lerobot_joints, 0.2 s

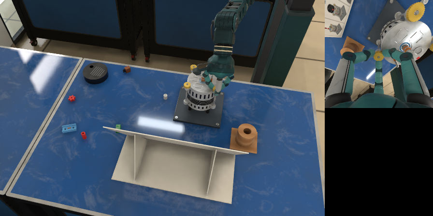R joints -71 29 76 12 -66 162, 227 502 176, 0 0 -100, -3 -100 1, 21, tips 0 -20 151, 16 9 151, -16 9 151. Torso joints 826. Base. Camera 342 1256 981, 7 -62 -78, -100 -10 -1
{"j1.pos": -71.4, "j2.pos": 28.5, "j3.pos": 75.6, "j4.pos": 11.7, "j5.pos": -66.1, "j6.pos": 162.3, "grip.pos": 14, "thumb_x.pos": 0.0, "thumb_y.pos": -19.7, "thumb_z.pos": 151.1, "index_x.pos": 16.0, "index_y.pos": 9.3, "index_z.pos": 151.3, "middle_x.pos": -15.8, "middle_y.pos": 9.1, "middle_z.pos": 150.8, "t1.pos": 826.2, "forward.pos": 0.0, "left.pos": 0.0, "turn_left.pos": 0.0}

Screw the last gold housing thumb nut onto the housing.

{"j1.pos": -72.3, "j2.pos": 28.2, "j3.pos": 76.3, "j4.pos": 7.8, "j5.pos": -65.1, "j6.pos": 167.9, "grip.pos": 14, "thumb_x.pos": 0.0, "thumb_y.pos": -20.7, "thumb_z.pos": 151.1, "index_x.pos": 17.0, "index_y.pos": 9.3, "index_z.pos": 151.3, "middle_x.pos": -16.8, "middle_y.pos": 9.1, "middle_z.pos": 150.8, "t1.pos": 826.3, "forward.pos": 0.1, "left.pos": 0.0, "turn_left.pos": 0.0}
